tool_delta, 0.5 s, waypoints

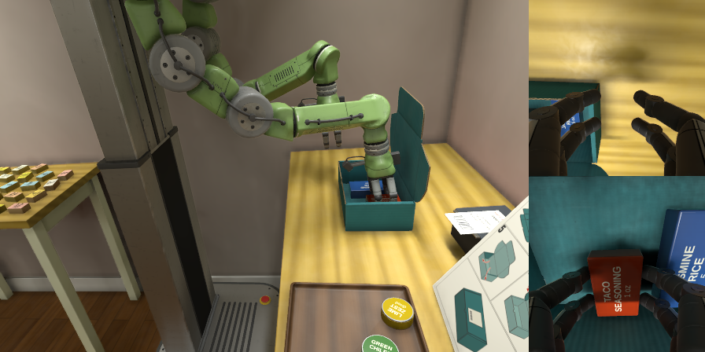R 275 492 777, 16 99 0, 11 -2 99, 52, tips 19 -35 147, 18 33 146, -18 34 147, -18 -34 147. L 175 385 984, 8 100 -1, 12 0 99, 36, tips 18 26 147, 18 -26 146, -18 -26 146, -18 26 147. Base. Camera 521, -5 44 89, 99 10 0

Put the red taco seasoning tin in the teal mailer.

R503499505502500500515t500494500i500510501m500505500r500494500 L500500500500500500499t500500500i500500500m500500500r500500500 B500500500
